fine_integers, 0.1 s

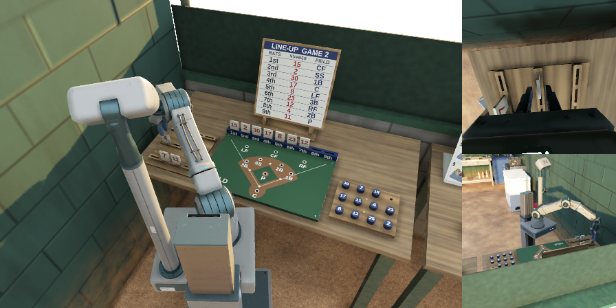R 631 310 899, 0 0 -100, 93 -37 0, 26. Base. Camera -600 -130 1990, 70 7 -71, 4 -100 -5
63127,31003,89862,-25994,-17634,-57,2604,0,0,0

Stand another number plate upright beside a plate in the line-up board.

63065,30964,87563,-25993,-17634,-58,2304,2,0,-2
